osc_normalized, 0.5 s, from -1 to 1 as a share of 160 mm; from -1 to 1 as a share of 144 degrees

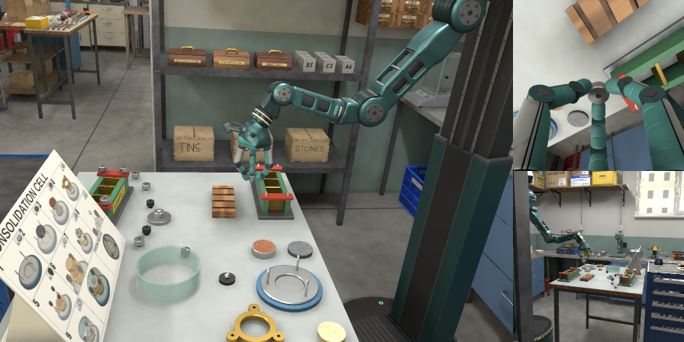R 605 -82 989, 0 -1 -100, -98 -18 0, 21, tips 0 -18 152, 16 9 152, -17 10 152. Base. Camera 1040 987 1538, -35 -84 -42, -93 36 7

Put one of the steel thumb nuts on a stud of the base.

[-0.002, 0.005, 0.004, 0.000, 0.000, 0.000, 0.91, 0.000, 0.000, 0.000, 0.000, 0.000, 0.000, 0.000, 0.000, 0.000, -0.155, 0.002, -0.010]
